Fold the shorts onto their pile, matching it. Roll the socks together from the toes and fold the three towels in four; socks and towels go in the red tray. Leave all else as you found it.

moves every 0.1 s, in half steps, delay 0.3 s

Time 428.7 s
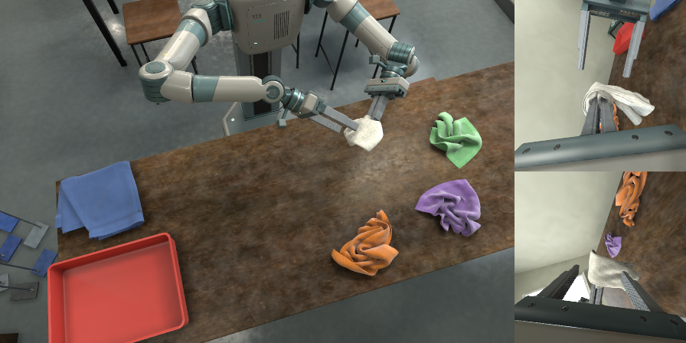C566 R562727385588540473475586545100e418697411 L577732385459533415449569551004e636773489

R543520489e549510491
R543518489e549514491
R543518489e550516492
R543518489e548518493 L497498501
R539518487e545516494
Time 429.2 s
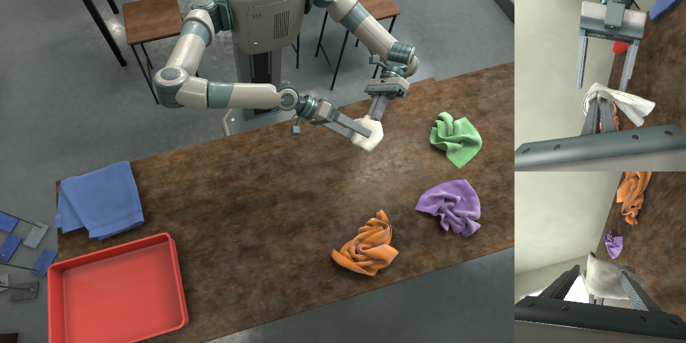C566 R572732381588540473474586545097e428700408 L577732385459533415449569551004e636773490

R526510493e534512496
Re518504498
hold
hold
hold
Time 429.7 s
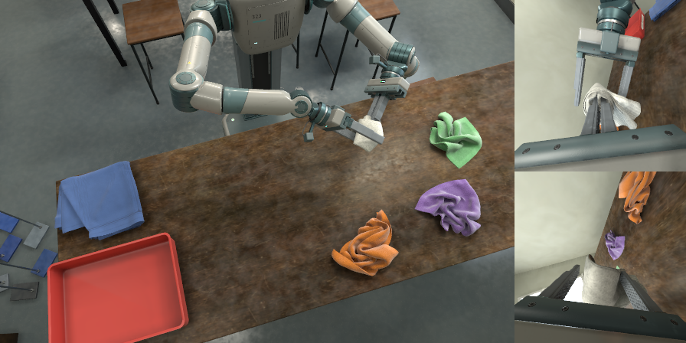C566 R582736378588540473474586545097e438703407 L577732385459533415449569551004e636773489

hold
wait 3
R497500503500500500475
hold
hold
hold
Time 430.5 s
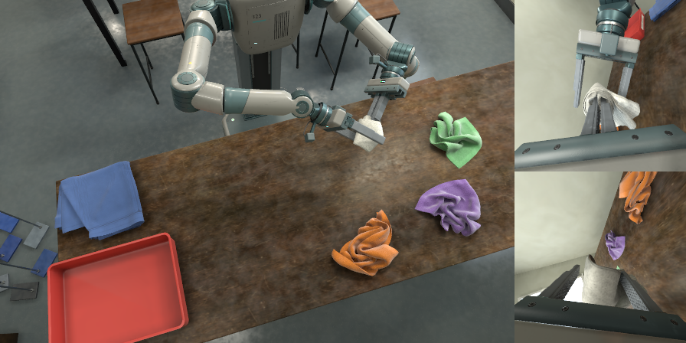C566 R582736378588540473475586545097e439703407 L577732385459533415449569551004e636773489

hold
hold
hold
hold
hold
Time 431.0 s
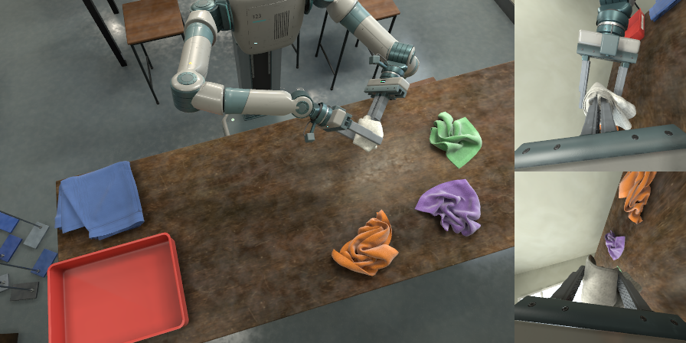C566 R582736378588540473475586545072e439703407 L577732385459533415449569551004e636773489

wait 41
R497498501500500500490
R497498501500500500490
R497500503500500500490
R497500503501500498490
R497498503501500498497
hold
hold
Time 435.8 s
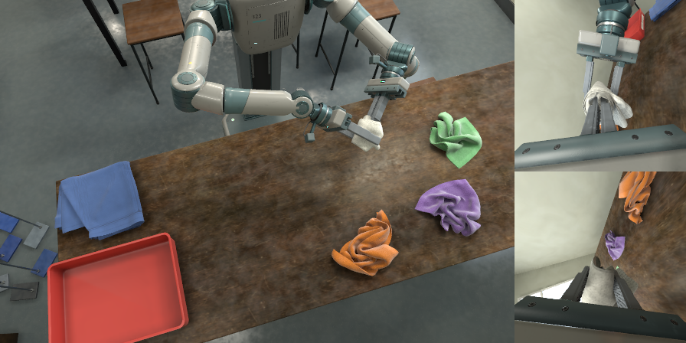C566 R582736378587540473474586545053e439703407 L577732385459533415449569551004e636773489

hold
R497498503500500500490
R497498503500500500490
R497498503498500499492
hold
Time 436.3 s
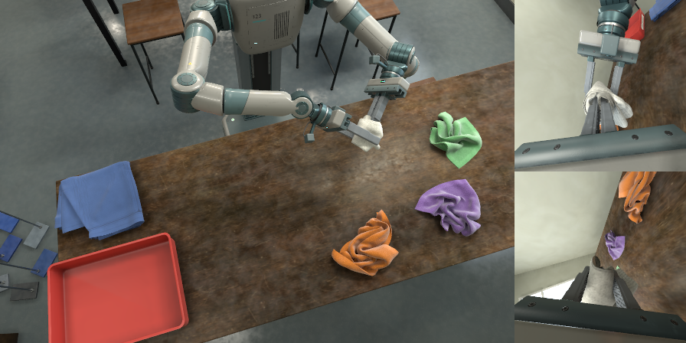C566 R582737378588540473475586545040e438704407 L577732385459532415449569551004e636773489

hold
hold
R499496504500500500490
R497498503500500500490
R499498504500500500490
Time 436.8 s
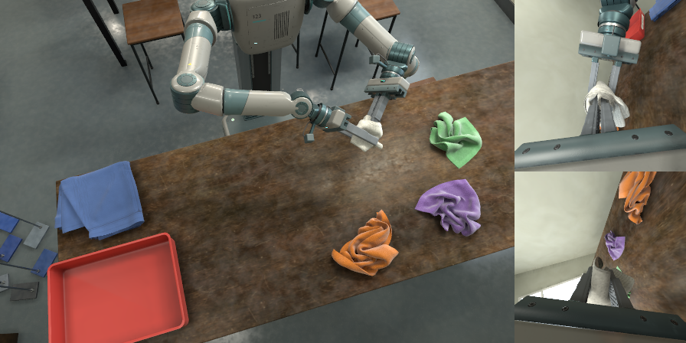C566 R582737378588540473475586545033e438704406 L577732385459532415449569551004e636773490

hold
hold
hold
R498498506500500500490
R498498506500500500490
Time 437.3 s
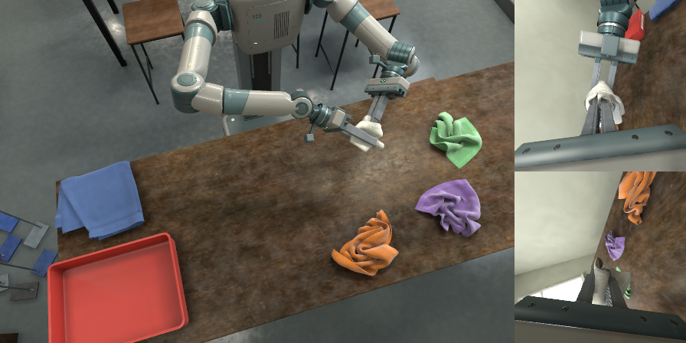C566 R582737378587540473475586545020e438704407 L577732385459533415449569551005e636773490

R498498506501500498491e501516496
R498500506501500498491e502524494
R498500506500500500491e502526494
hold
hold
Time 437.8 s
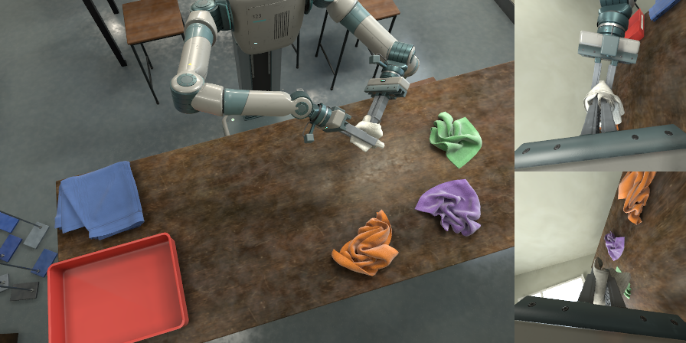C566 R582737378587540473475586545017e438705406 L577732385459533415449569551005e636773490

hold
R498498506
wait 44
L498496499500500500510
L497496501500500500509
hold
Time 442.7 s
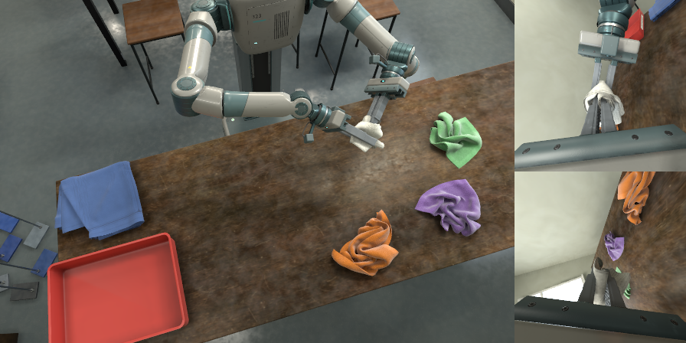C566 R582737378587540472475585545017e438708406 L577732385459533415449569551005e636773490

hold
R498500506500498500500
hold
hold
R496502505
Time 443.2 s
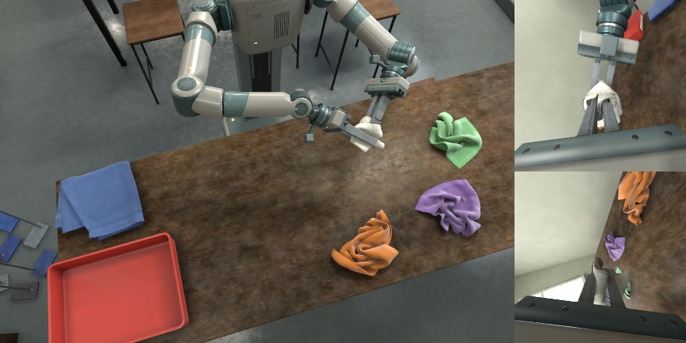C566 R582737377587540472475586545016e438708406 L577732385459533415449569552012e637773490

hold
R494504500
R493504497 L499494502
R491506495
R489508489 L500492504
R488508487
R487508484 L500494504
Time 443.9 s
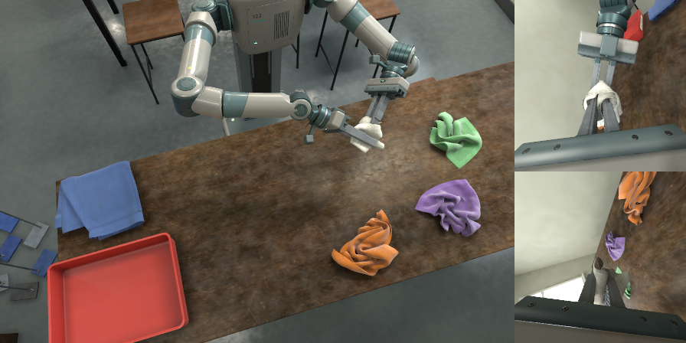C566 R581737377588540473475586545016e438708406 L577733385459533415449569552012e636773490

R486504482 L498496506
R486506480 L498496506
R486506480 L498496506
R486506480e497496501 L500496506
R485506479
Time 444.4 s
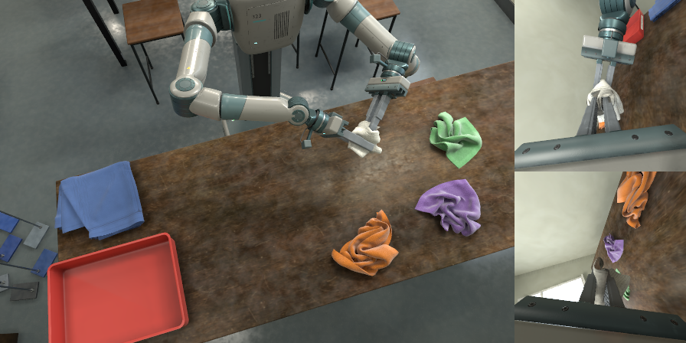C566 R580739373588540473475586545015e436708406 L578732386459533415449569551014e637772490

R485506479 L500498506
R486506480 L498496506
R486508480 L498496506
R486508480 L499496504
R488506482 L500496504
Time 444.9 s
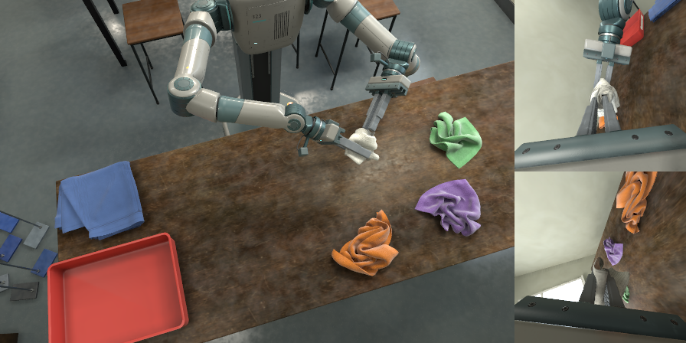C566 R577741368588540473475586545015e435708406 L578731387459533415449569551014e637772491

R490502487
L499498504
hold
hold
hold
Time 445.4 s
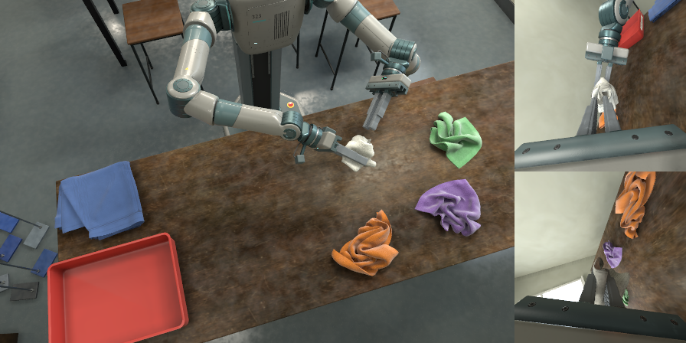C566 R575743363588540473475585545015e434709406 L578731387459533415449569551014e638772491

hold
R498498506
hold
hold
hold
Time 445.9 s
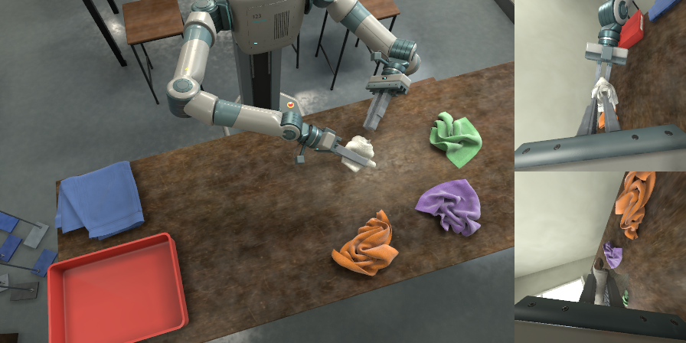C566 R574743363588540473475586545015e434709406 L578731387459533415449569551014e638772491

hold
hold
hold
hold
hold
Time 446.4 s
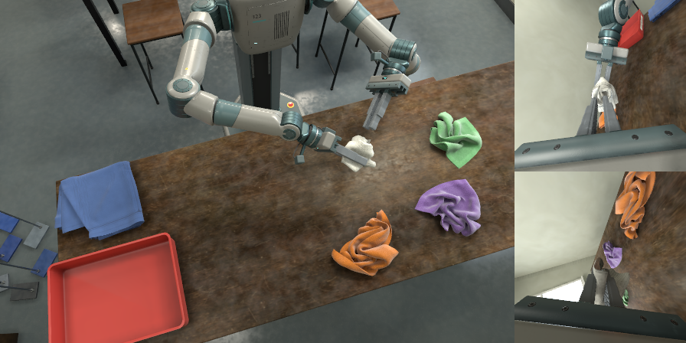C566 R574743363588540473475586545015e434709406 L578731387459533415449569551014e638772491

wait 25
B500498500
B501493500
B503486500
R493498502 B505478500
B506470500
R493500502 B508462500
B509456500
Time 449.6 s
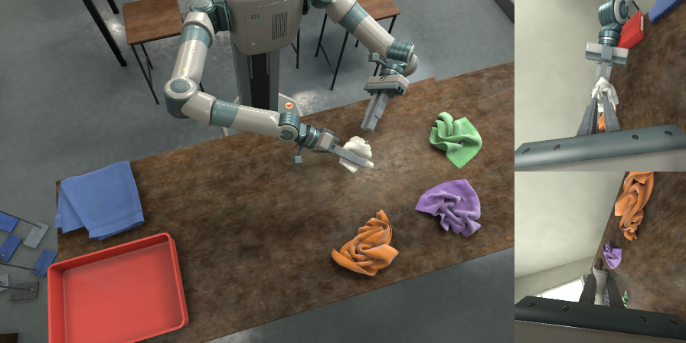C566 R571743362587540473474586545015e431709404 L575731386459533415449569551014e635772490

B510451500
B511446500
B512441500
B513437500
B513434500
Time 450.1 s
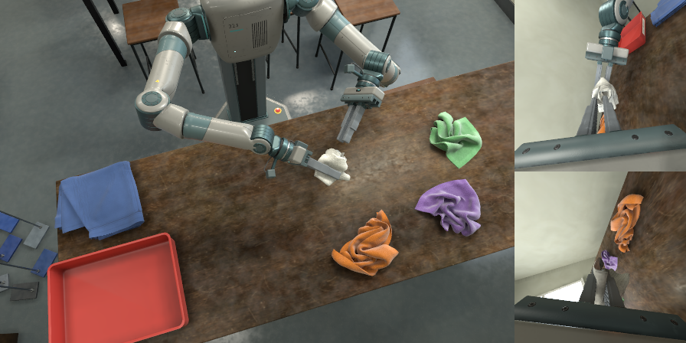C566 R550743351588540473475586545015e412709394 L554731375459533415449569551014e616772480

B514432500
B514431500
B514430500
B514430500
B514432500
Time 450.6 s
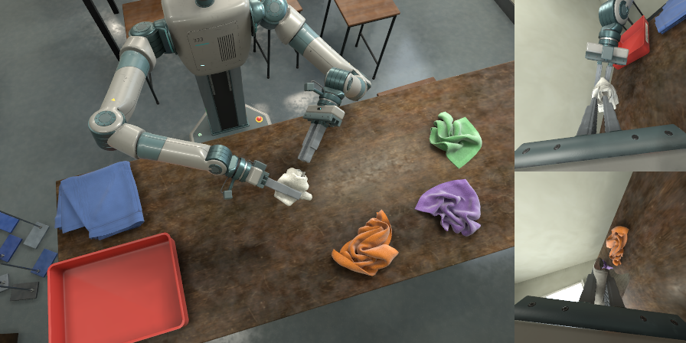C566 R518743334588540473475586545015e381709378 L522731358459533415449569551014e585772463

B513434500
B513437500
B512440500
B511445500
B510450500
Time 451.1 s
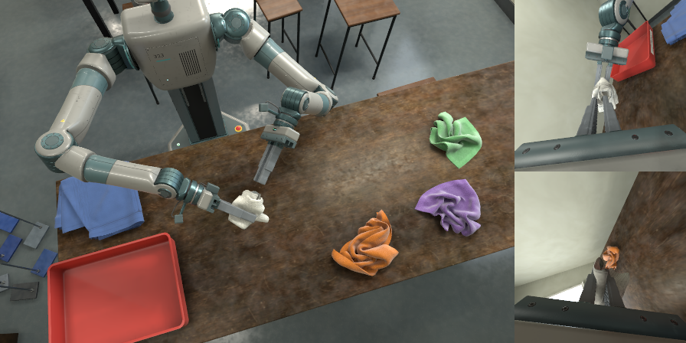C566 R484743316588540473475586545015e347709361 L488731340459533415449569551014e551772446

B509456500
B508462500
B507469500
B505476500
B503484500
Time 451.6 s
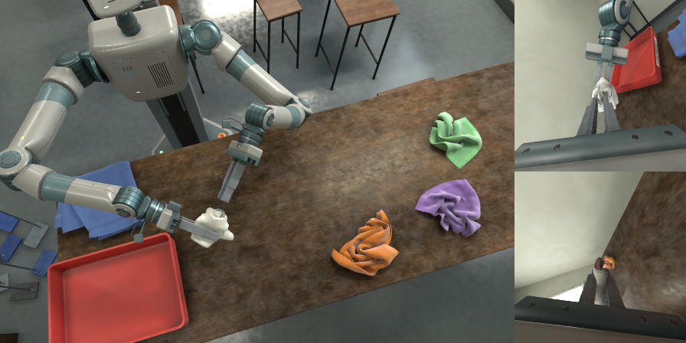C566 R459743303588540473475586545015e321709347 L463731327459533415449569551014e525772432

B502491500
hold
hold
L501498503
hold
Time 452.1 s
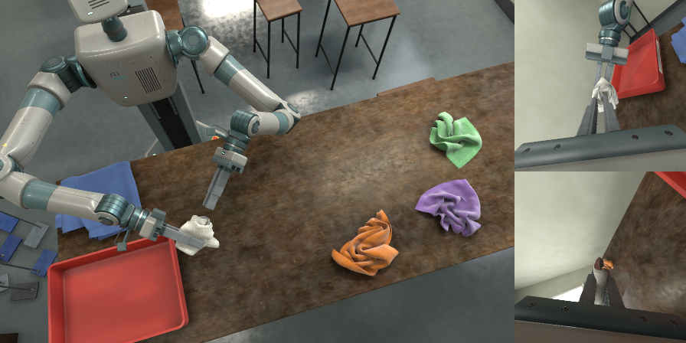C566 R450743299588540473475586545015e310709341 L454731323459533415449569551014e514772427

hold
hold
hold
hold
hold
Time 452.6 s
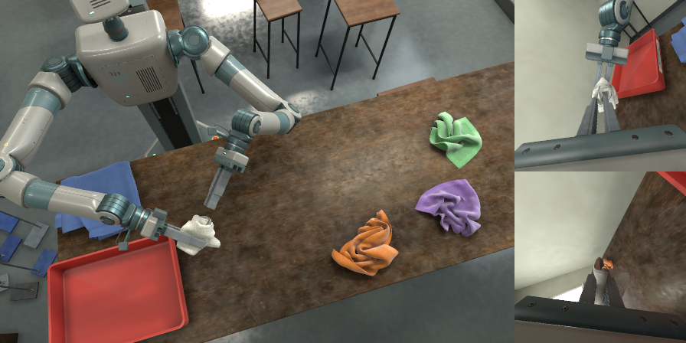C566 R451743299588540473475586545015e310709341 L455731323459533415449569551014e514772427

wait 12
R488500504490494509500
R478502502479488520500
R470502501473482526500
R467504502472480528500
R468504500472480528500
R468504500470482527500
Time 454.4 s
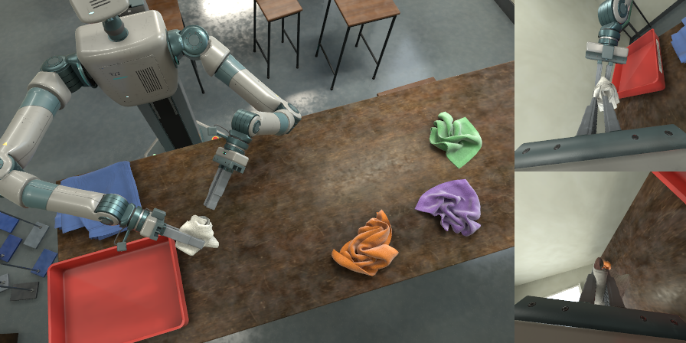C566 R450743299586543474469586540015e310707341 L455731323459533415449569551014e514772427

R468504499470482529500
R468504500470482529500
R467504498471480530500
R467502498472480528500
R467502498472482528500
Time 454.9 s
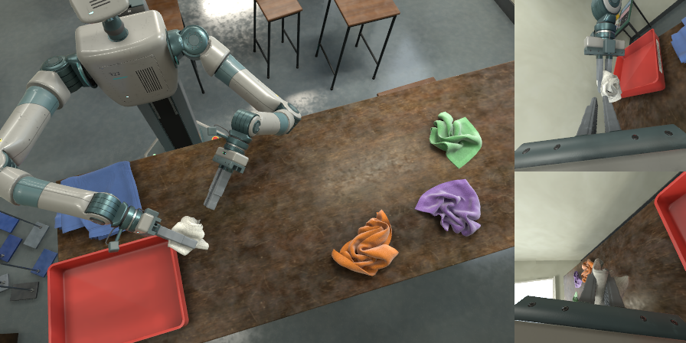C566 R443745298580555475447583514015e308704342 L455731323459533415449569551014e514772427

R467502498470482529500
R467502498470482529500
R468502499470480529500
R468504499472480528500
R467502496472482528500e507472509
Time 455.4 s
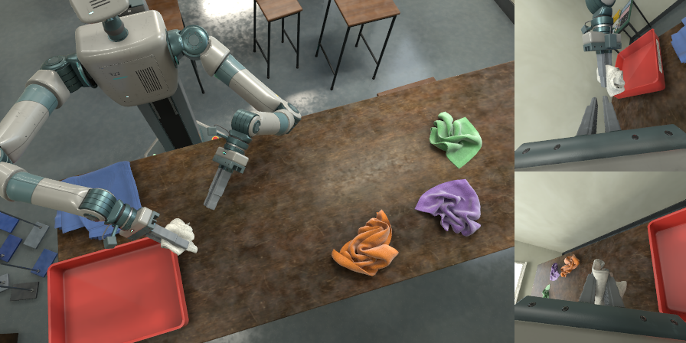C566 R436746297570566472430570488015e308699344 L455731323459533415449569551014e514772427

R465502495471482530500
R467500496470482529500
R467500496470482529500
R467500496470482527500
R467500496471480530500
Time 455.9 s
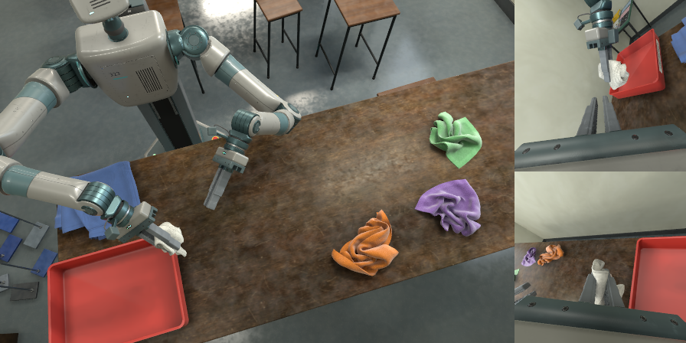C566 R429747296559573466420548463014e308693346 L455731323459533415449569551014e514772427

R465500495471480530500
R467498496471482530500
R467500496472482528500
R467498496470482527500
R467500496472480528500
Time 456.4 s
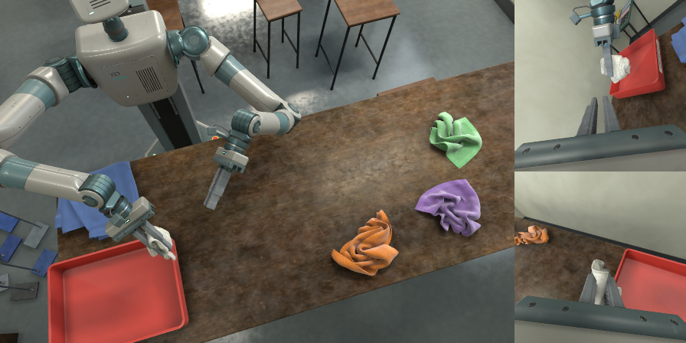C566 R422747294549576456420519443014e308687348 L455731323459533415449569551014e514772427

R467502496480476531500e503480508
R465504497488474532500
R464506499493472534500
R464508499496472533500
R464506499498470533500
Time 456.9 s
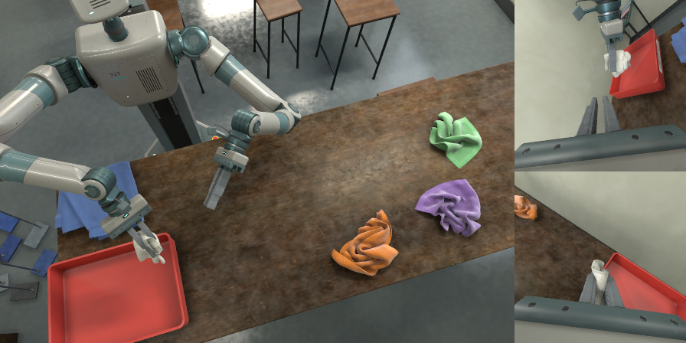C566 R415748293540575447429489430014e307682350 L455731323459533415449569551014e514772427

R462506498498470533500
R462506498497470535500
R461508500495470535500
R464506499495470535500
R464506499496470533500
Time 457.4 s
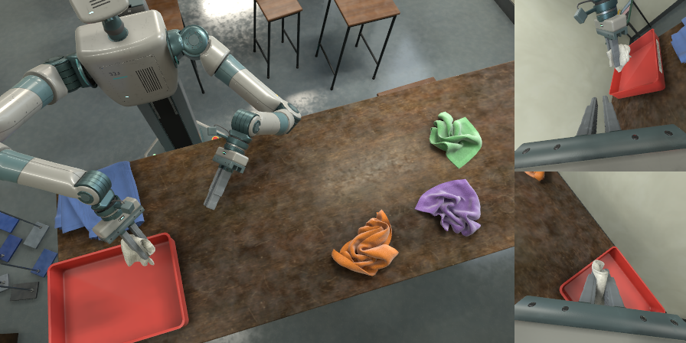C566 R407750292531582452452470418014e306680351 L455731323459533415449569551014e514772427

R464506499498472533500
R462506498498472533500
R463506496496470533500
R463506496496470533500
R461506496495470535500e516492504
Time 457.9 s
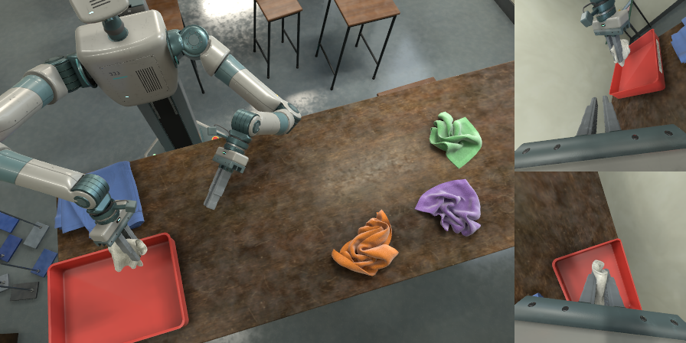C566 R399752291519588456481459411014e307679351 L455731323459533415449569551014e514772427

R460504498495472535500
R463502496495472535500
R463502496498470533500
R463504496498470533500
R463504496497472531500
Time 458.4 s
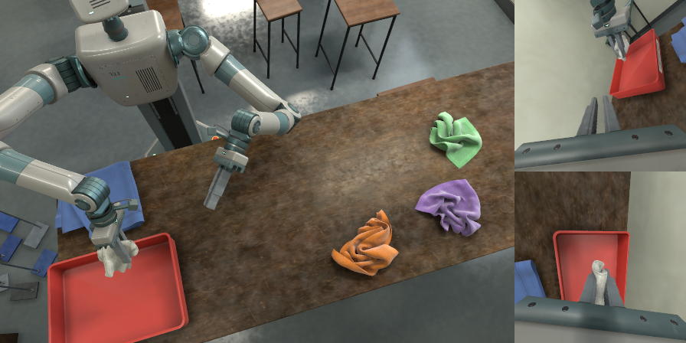C566 R391754290506589456513455411014e309678352 L455731323459533415449569551014e514772427

R475502499498482523500
hold
hold
R497498501500498500500
hold
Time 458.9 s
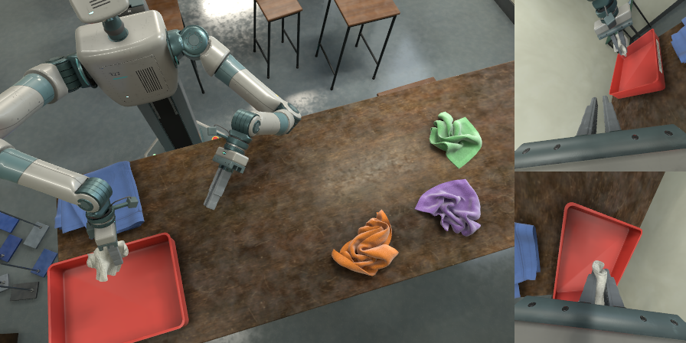C566 R384755289494588454541460418014e311676353 L455731323459533415449569551014e514772427

hold
hold
hold
hold
R485500499498490512500
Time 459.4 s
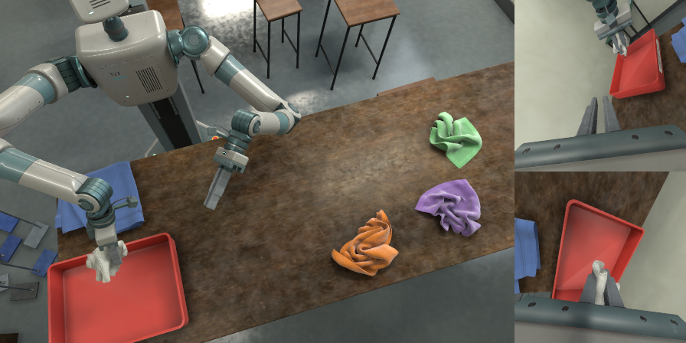C566 R383755289493588454543461419014e311676353 L455731323459533415449569551014e514772427

R474502496498480523500
R467506498505472532500
R464510499513470533500
R467514498518470531500
R467514498520472531500
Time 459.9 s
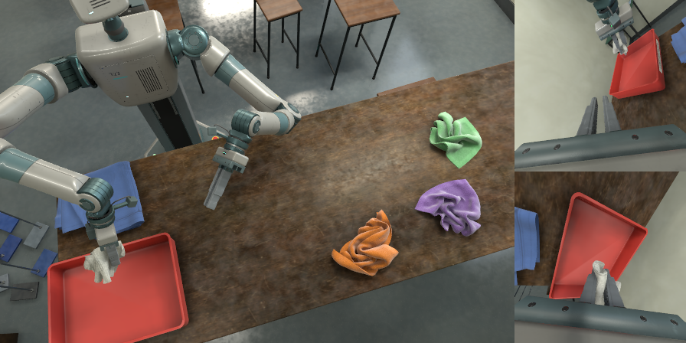C566 R381755288489587452552464422014e311676353 L455731323459533415449569551014e514772427

R467514498520472531500
R467512498520472531500
R465510497518472531500
R465512497520472531500
R465512497520472531500
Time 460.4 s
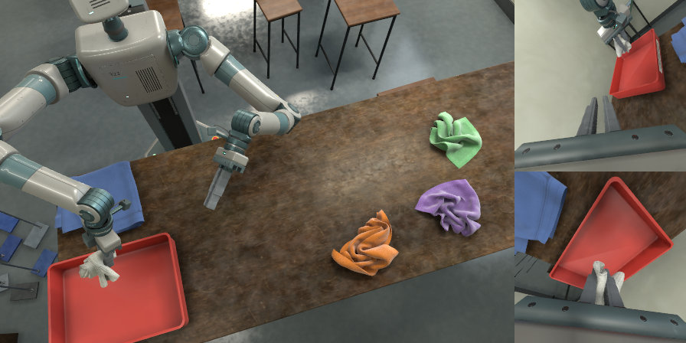C566 R374758287477589461574490433014e314678352 L455731323459533415449569551014e514772427

R465510495520472531500
R465510495518472531500
R465510497520472531500
R465510497520472531500
R465510495520472531500e532514495
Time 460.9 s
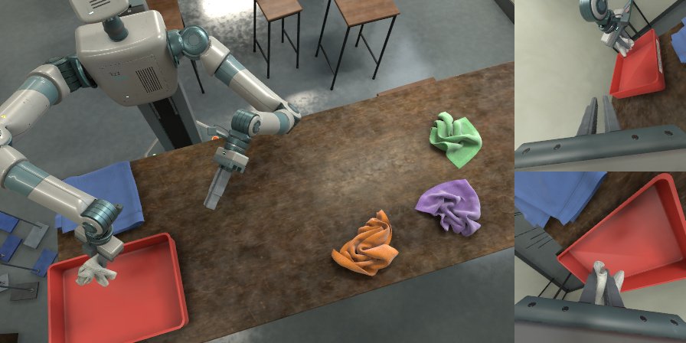C566 R366761286464588468586518452014e319682350 L455731323459533415449569551014e514772427

R465510495518472531500
R465510495518472531500
R465508495520472531500
R466508493520472531500
R466508493520472531500
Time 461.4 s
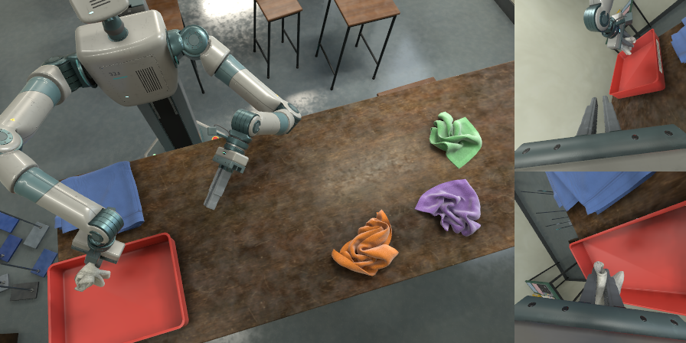C566 R359764284450582472586544475014e324684349 L455731323459533415449569551014e514772427

R466508493520472531500
R466508493520472531500
R468508494519474529500e514524492
R478504496512482520500e507522492
R487500499505490510500
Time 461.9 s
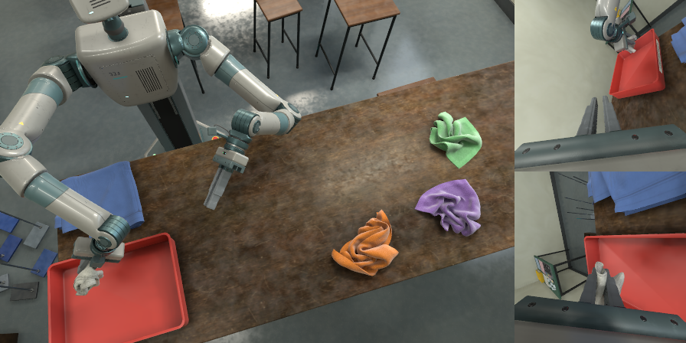C566 R352766282437572472575566502014e328687348 L455731323459533415449569551014e514772427

hold
R497498503
hold
hold
hold
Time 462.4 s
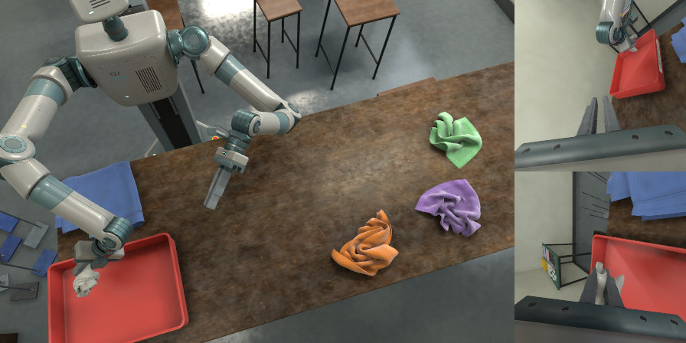C566 R348768281432567469566574514014e328690347 L455731323459533415449569551014e514772427

R497498501
R498498499
hold
hold
hold
hold
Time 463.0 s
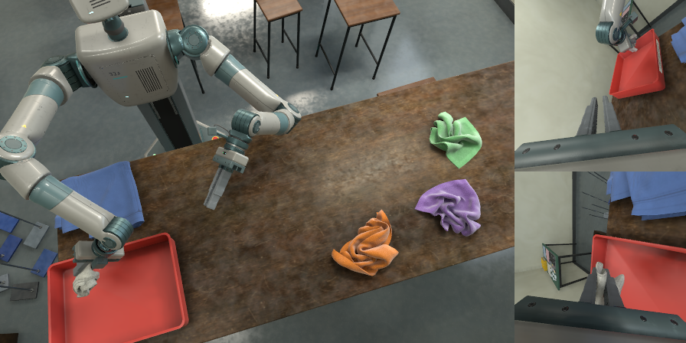C566 R348767281432567469566574514014e328690347 L455731323459533415449569551014e514772427

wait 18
R482516495504500501500
R466532489505502504500
R454544485507502505500e486552482
R453546482505502504500e480558479
R453546482505502504500e481556482
R453544482505502504500e489550485
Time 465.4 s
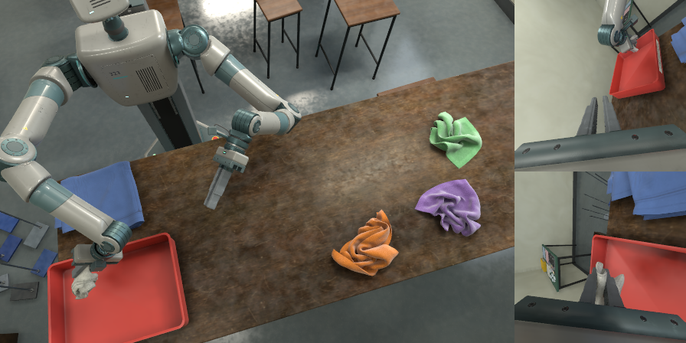C566 R345771280431567471565574515014e328692346 L455731323459533415449569551014e514772427

R454544485506502507500
R454544485506502507500
R455544483505502504500e495556485
R457544483505502504500e490560487
R472538489e495554490
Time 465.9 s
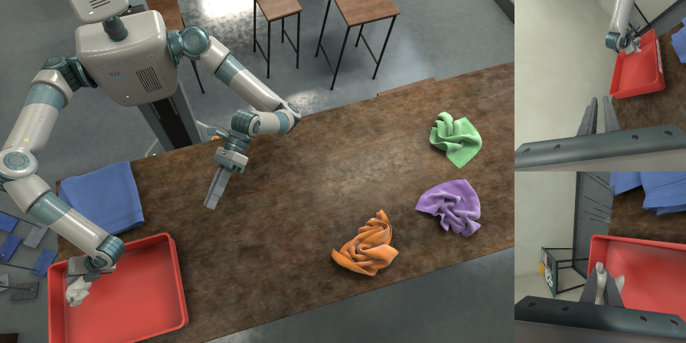C566 R335782275428565476563576517014e323702343 L455731323459533415449569551014e514772427

R490532498
R505526504
R509524505
R509526505
R509526505500500500500
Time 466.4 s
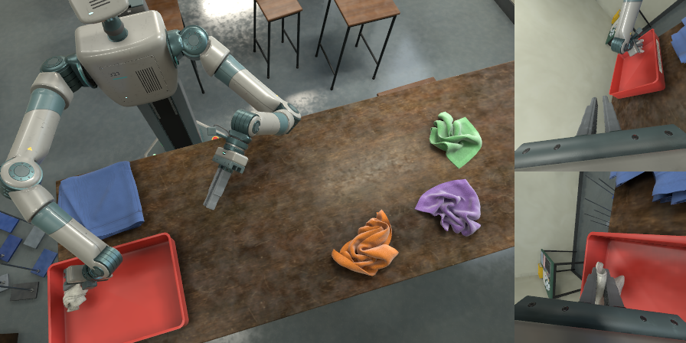C566 R329791272427564479562576518014e321712340 L455731323459533415449569551014e514772427

R512522507
R519518507501500498500
R524518509
R526516510501500496500
R526516510
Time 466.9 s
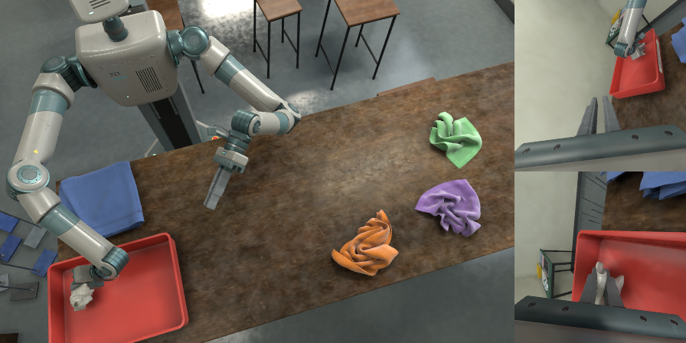C566 R332797273427564479562576518014e324717340 L455731323459533415449569551014e514772427

R524516509
R524518511501498498500
R522516511501498496500
R514512508504500484500
R505508504507500475500
